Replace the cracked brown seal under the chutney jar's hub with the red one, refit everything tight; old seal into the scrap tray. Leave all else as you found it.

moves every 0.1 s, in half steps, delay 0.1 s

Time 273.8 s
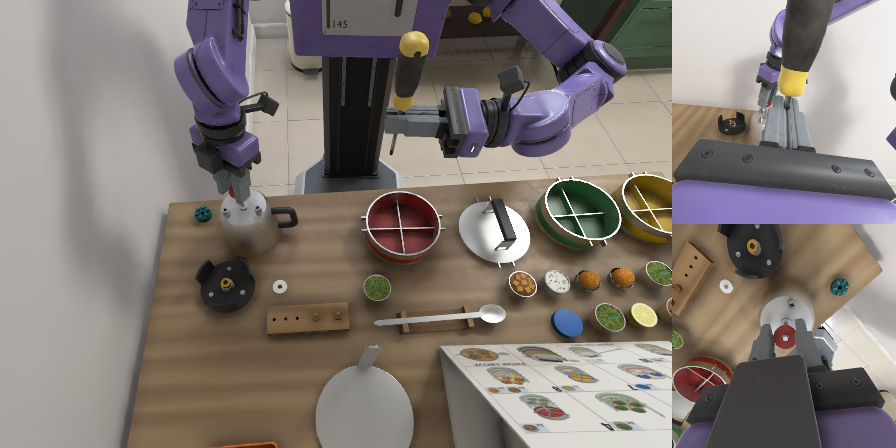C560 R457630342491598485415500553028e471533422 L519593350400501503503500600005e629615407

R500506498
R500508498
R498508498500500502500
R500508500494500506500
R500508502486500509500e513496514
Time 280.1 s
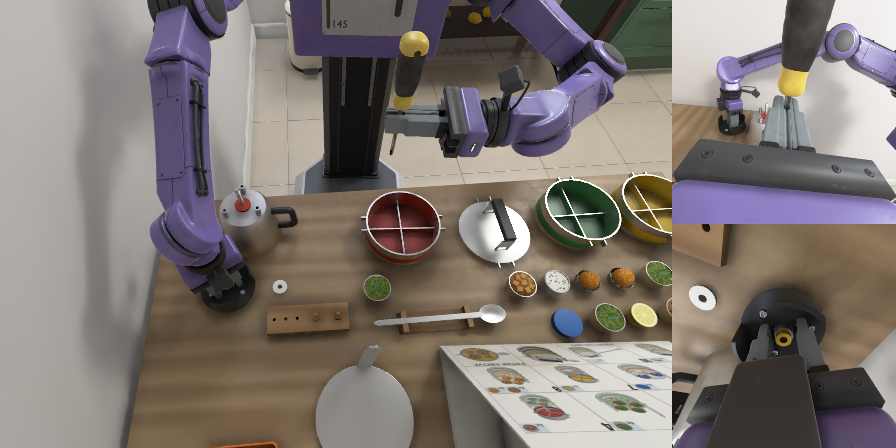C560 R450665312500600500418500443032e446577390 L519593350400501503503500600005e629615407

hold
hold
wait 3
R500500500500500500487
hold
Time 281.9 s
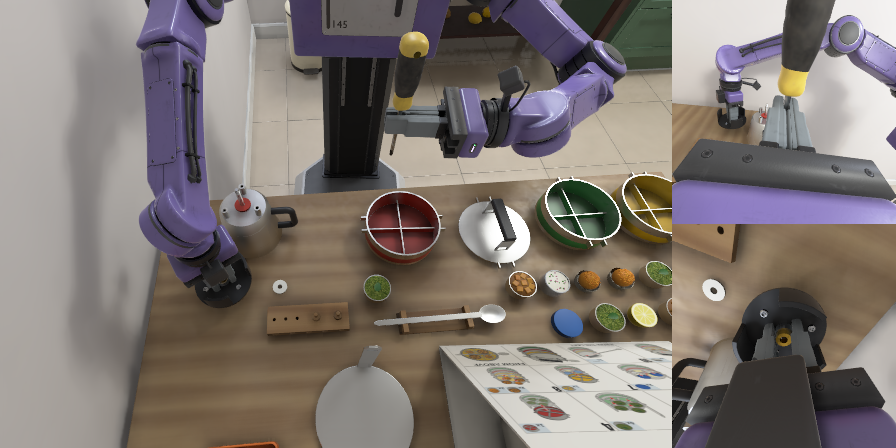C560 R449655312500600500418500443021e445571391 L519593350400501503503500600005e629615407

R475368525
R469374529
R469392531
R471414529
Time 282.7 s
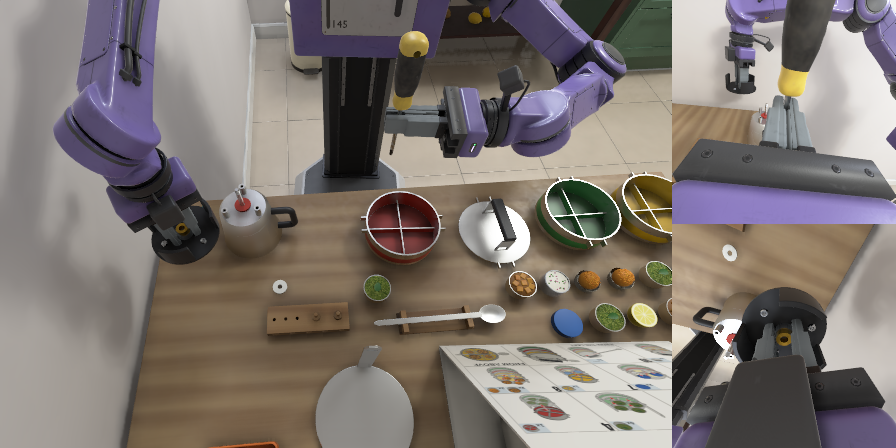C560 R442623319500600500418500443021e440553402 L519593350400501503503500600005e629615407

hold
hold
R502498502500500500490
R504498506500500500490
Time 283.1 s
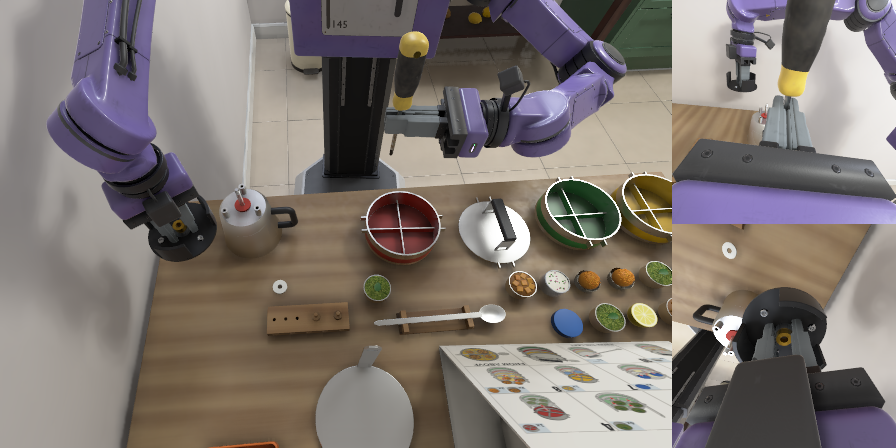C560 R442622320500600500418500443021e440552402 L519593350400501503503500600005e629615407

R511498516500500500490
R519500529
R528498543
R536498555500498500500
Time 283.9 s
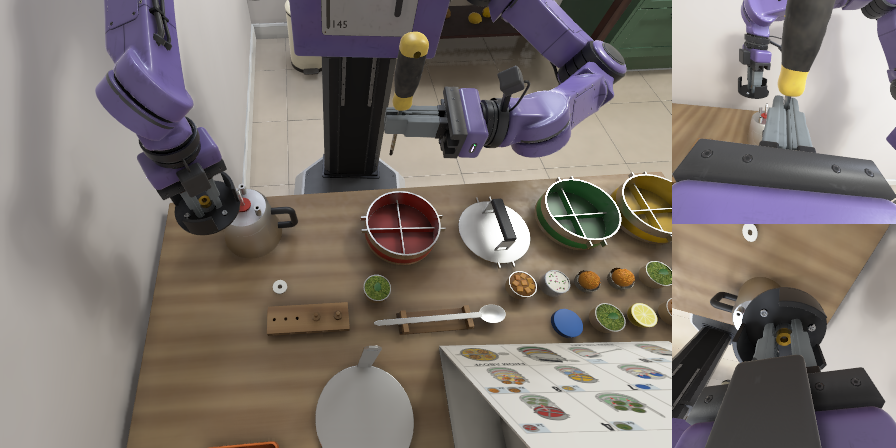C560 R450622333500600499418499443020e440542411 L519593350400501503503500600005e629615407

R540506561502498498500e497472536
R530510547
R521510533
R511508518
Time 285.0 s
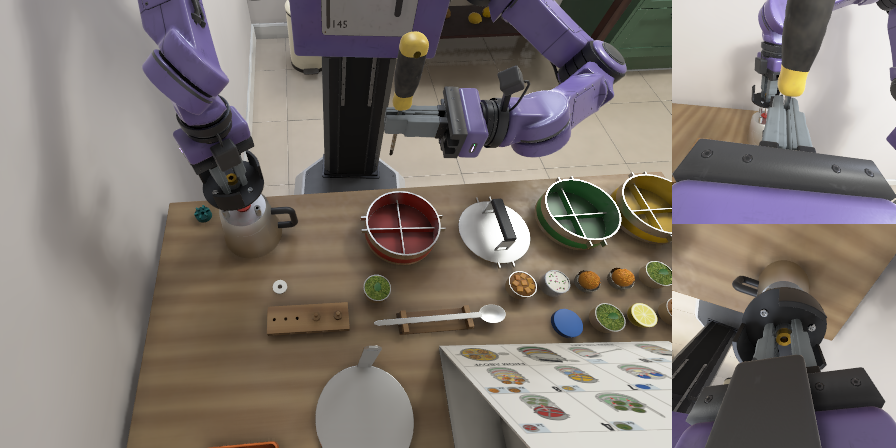C560 R458624344501600500419501442020e440536419 L519593350400501503503500600005e629615407

R502504502
R500506502
R500508500
R500512500
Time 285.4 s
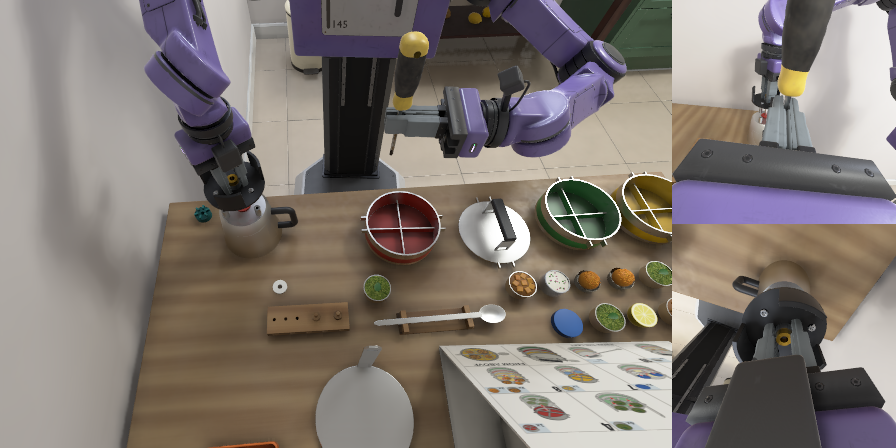C560 R458625344501600500419501442020e440536419 L519593350400501503503500600005e629615407

R500512500
R500514500
R500510502
R500508502
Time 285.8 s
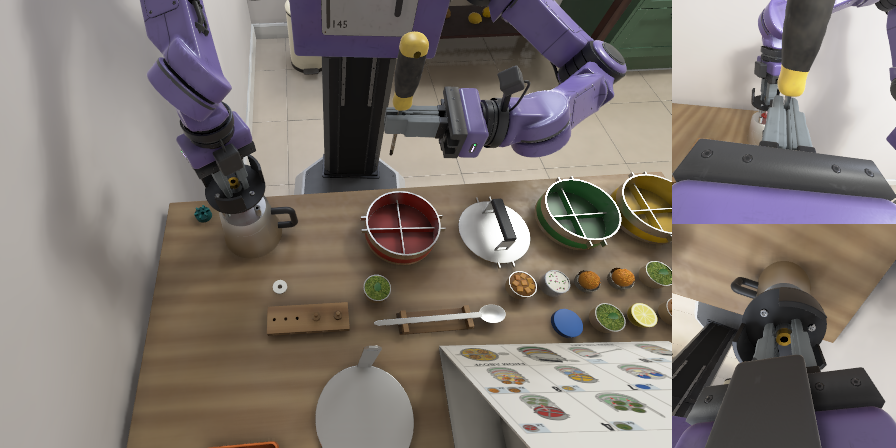C560 R458627344501600500419501442020e440536418 L519593350400501503503500600005e629615407

R500506502
R500504500
R500506500
R500508500500500500500
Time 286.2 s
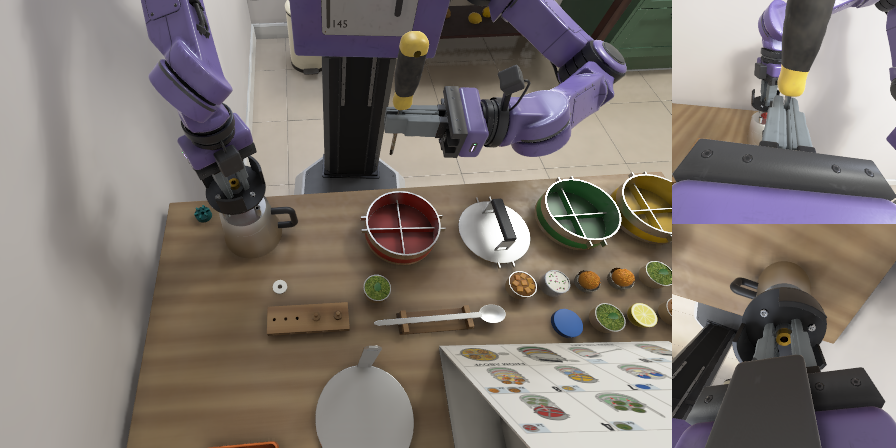C560 R458628344501600500418500442020e440537418 L519593350400501503503500600005e629615407

R500510500
R500512500
R500516500
R500512500
R500512502
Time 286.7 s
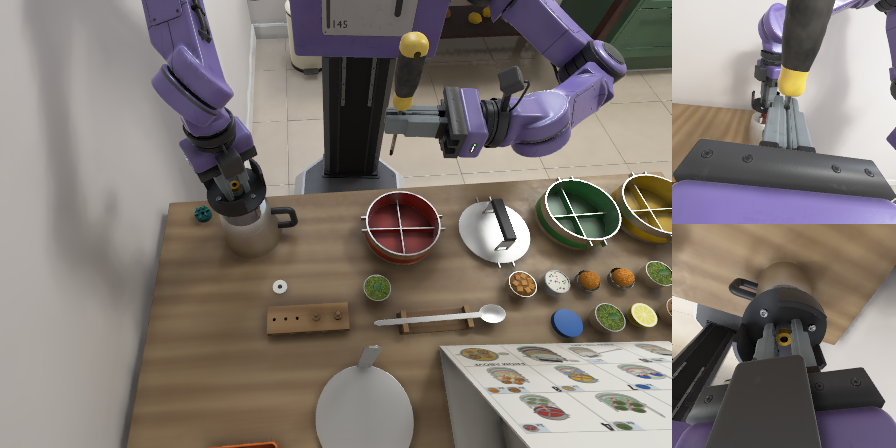C560 R458630344501600500418501442020e440537417 L519593349400501503503500600005e629615407

R500512502
R500514500
R500514500
R500514500
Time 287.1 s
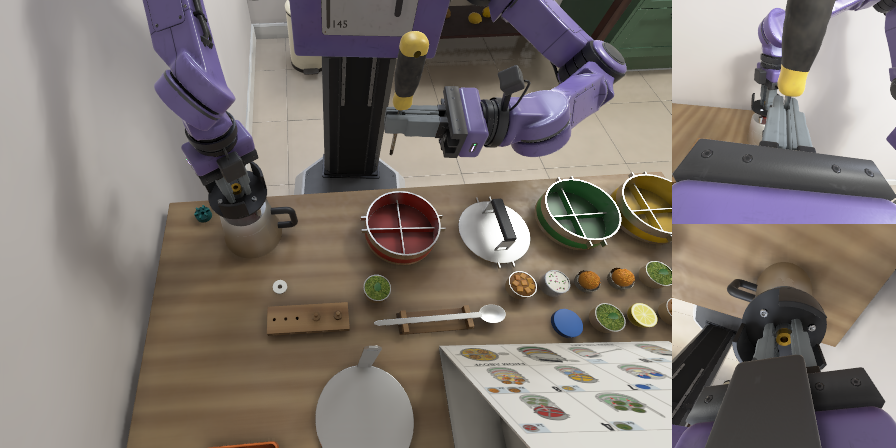C560 R458632344501600500419500442020e440538416 L519593350400501503503500600005e629615407

R500512500
hold
R500504500
hold
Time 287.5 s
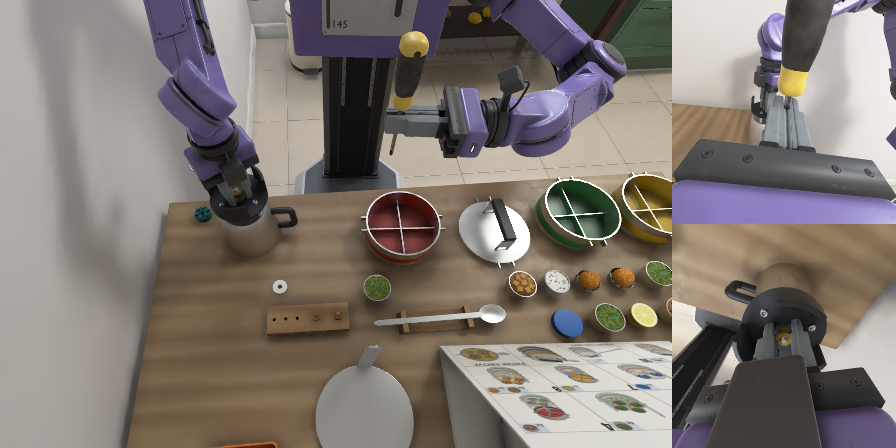C560 R458634344501600500418500442020e441538415 L519593350400501503503500600005e629615407

hold
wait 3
R500502500
R500504500
R500508500
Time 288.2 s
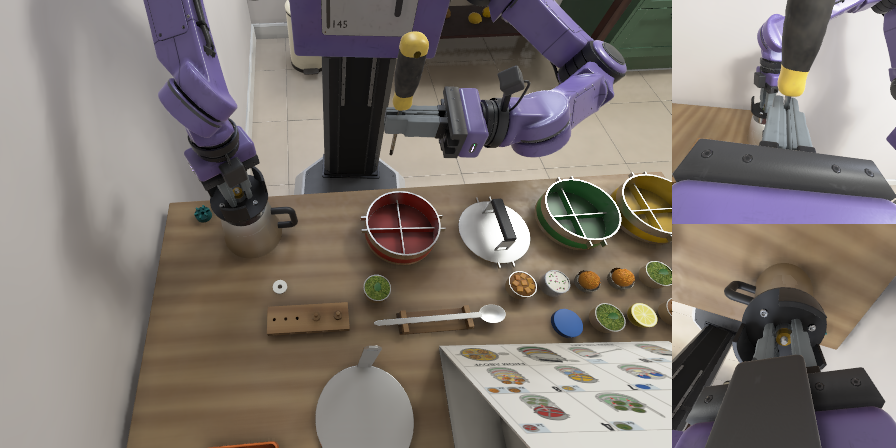C560 R458634344501600500418500442020e441538415 L519593350400501503503500600005e629615407

R500508500
R500510500
R500510500
R500510500
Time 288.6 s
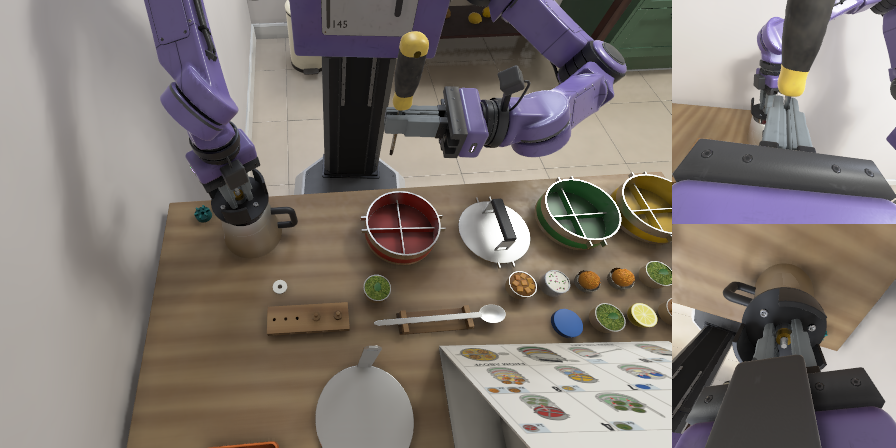C560 R458636344500600500419500442020e441539415 L519593350400501503503500600005e629615407

hold
hold
R500502500500500500510
hold
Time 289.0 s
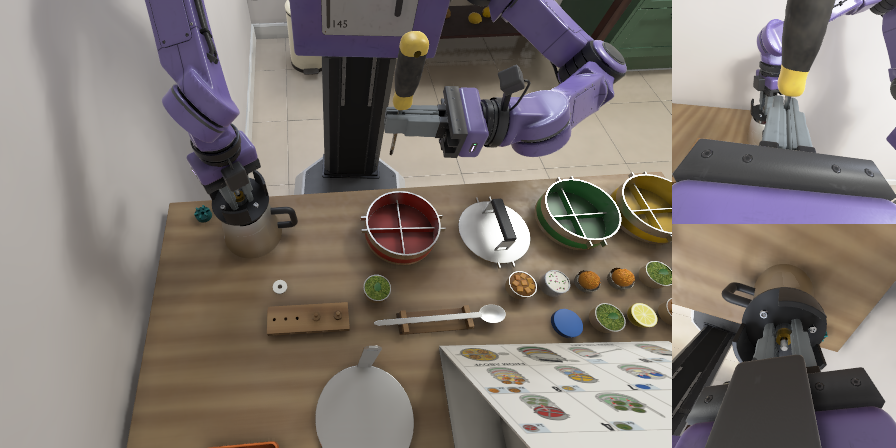C560 R458637343500600500419500442021e441539414 L519593350400501503503500600005e629615407

hold
R500484502
R500452502
R502426498
R504416494
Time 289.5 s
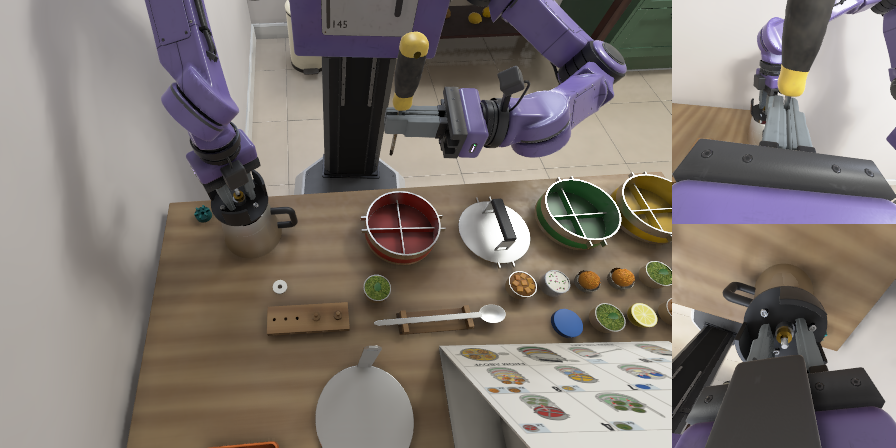C560 R458635344500600500419500442030e441538415 L519593350400501503503500600005e629615407

R513422484
R521432471
R523452469500498500500
R517472477
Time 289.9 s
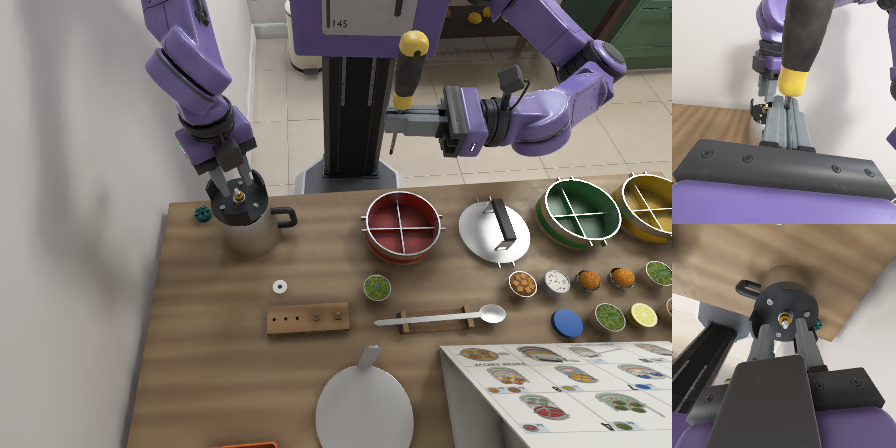C560 R459622342500600500419500442030e442536418 L519593350400501503503500600005e629615407

hold
R502496498500500500500
hold
hold
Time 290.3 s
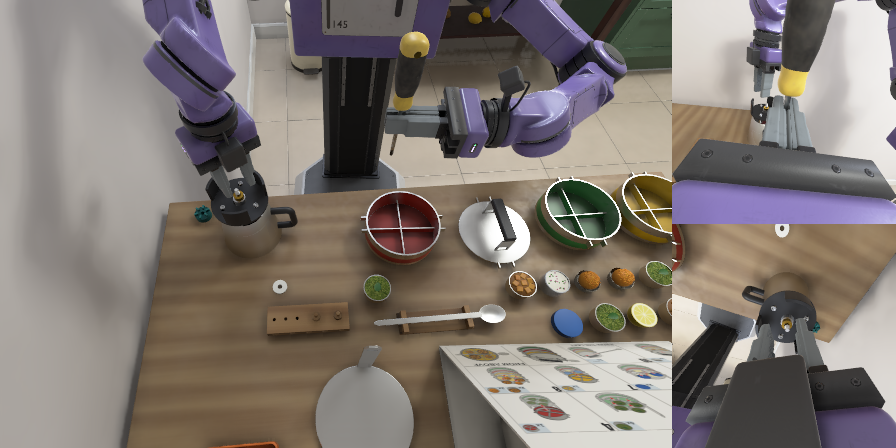C560 R461619339500600500419500441030e444536416 L519593350400501503503500600005e629615407

R498468496500514500522 L468506501
R498434492500530500500 L432514500
R499392486500550500500 L386522502
R501370486500562500500 L358526501500500500500
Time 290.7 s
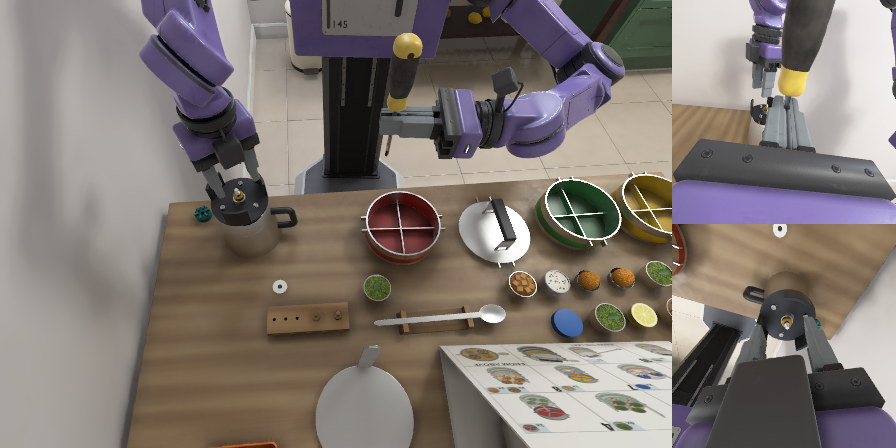C560 R461615338500600500416500446052e445536417 L516594350400501504504500600005e627616406

R508364488500568500500 L340528502
R520374495500568500500 L334530502500500500500
R538406511502562500500 L336530502
R549436530502554500500 L342530502500500502500
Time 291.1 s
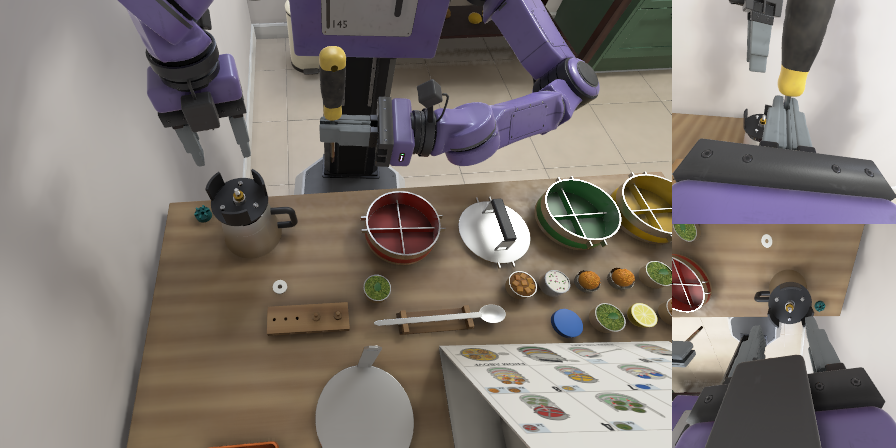C560 R462594336500600499402500479052e451533420 L492598350400501504504500600005e612618396

R544466550500538500500 L364526503
R530484561500522500500 L394520504e415500479
R514494565 L434512504
R506498560
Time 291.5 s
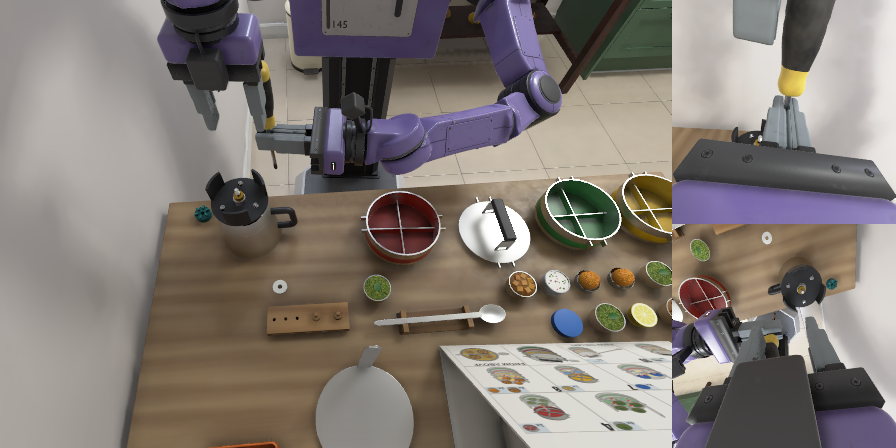C560 R469586342500600499400500504052e457529426 L469603350400500505505500600005e594620391

R505500540
R503500522e489492518
hold
hold
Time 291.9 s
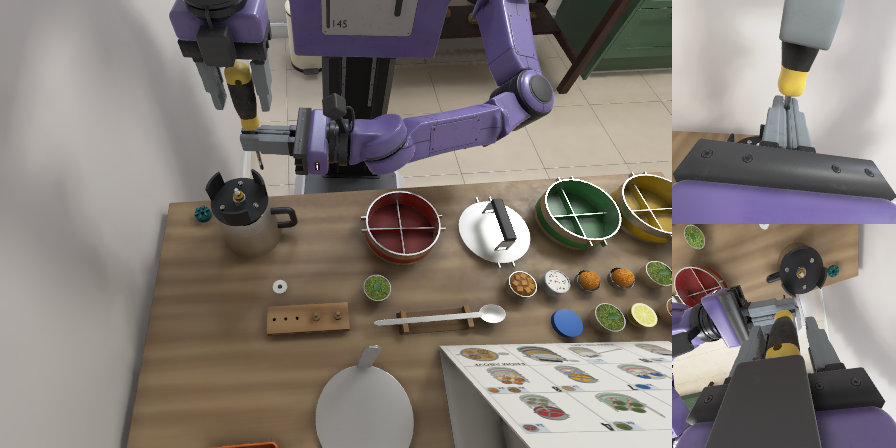C560 R470586350500600499400500505052e456526433 L465604350400500504504500600005e591619390

hold
hold
hold
hold
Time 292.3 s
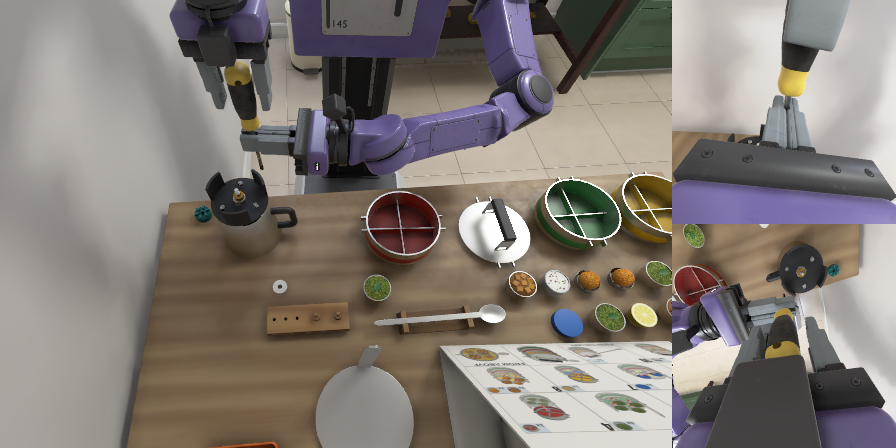C560 R470586350500600500400500505052e455526433 L465604350400500504504500600005e591619390

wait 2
R500500500500500500460
R500500500500500500460
R500500500500500500460
R500500500500500500490
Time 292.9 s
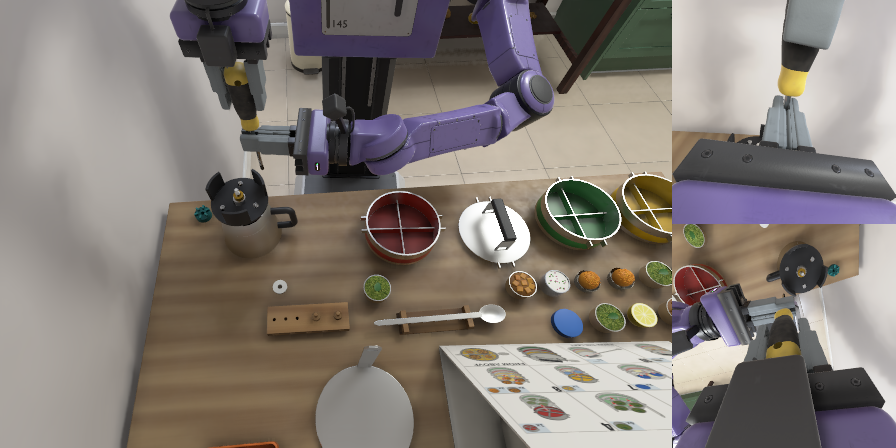C560 R470586350500600500400500504033e455526433 L465604350400500504504500600005e591619390

R500500500500500500490
R500500500500500500490
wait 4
L500498500500500500540
hold
hold
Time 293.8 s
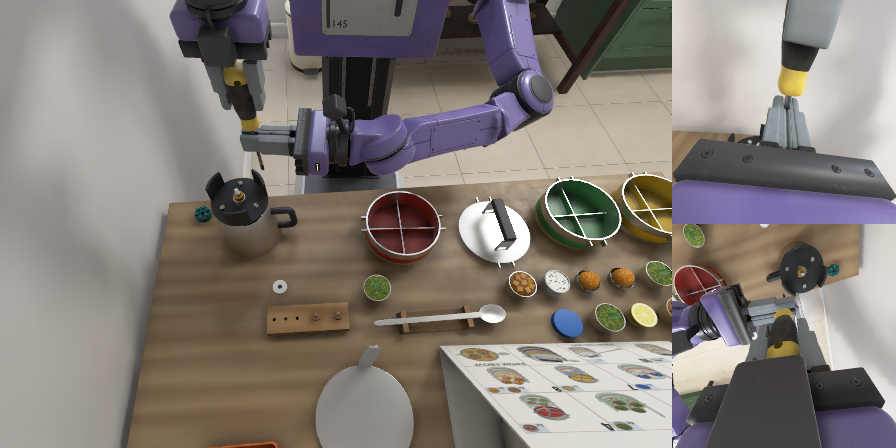C560 R470586350500600500400500504033e455526432 L465604350400500504504500600009e591619390

hold
L516500501
L540500499
L564506498500500496500
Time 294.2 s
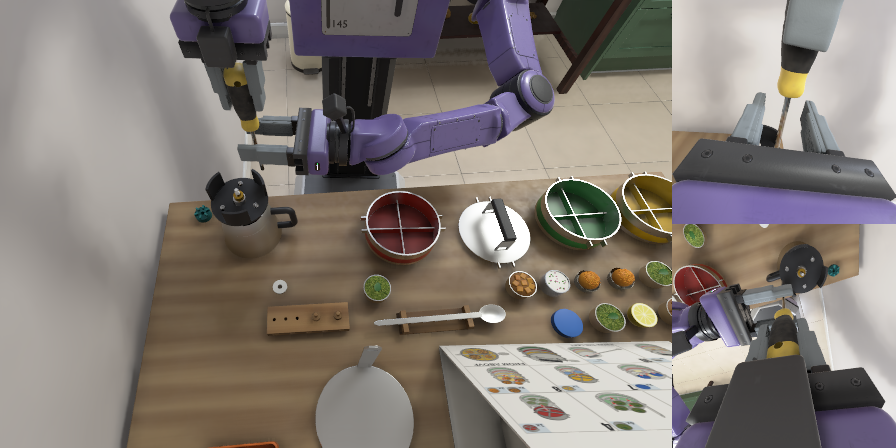C560 R470586350500600500400500504033e455526432 L466603350400500504504500600045e591619390

L576518495498500492500
R500498496500486500500 L570540495499498480500
R498498488500460500500 L554568494501494468500
R495500478500426500500 L540598493502490452500
